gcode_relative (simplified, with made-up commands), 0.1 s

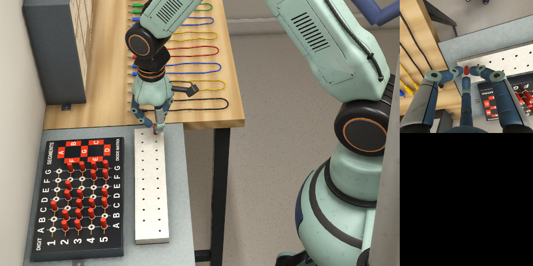R 439 -74 54, -1 0 -100, 40 92 0, 14, tips 0 -15 146, 13 8 146, -13 7 146. Base. Camera 57 838 1036, 20 -67 -72, -96 -29 1

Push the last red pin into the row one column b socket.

G91 G1 X0.0 Y-0.1 Z-1.8 A0.0 B0.0 C0.0 S7.6
M100 (thumb) 0.0 1.7 0.0
M100 (index) -1.0 -0.5 0.1
M100 (middle) 1.0 -0.5 0.1
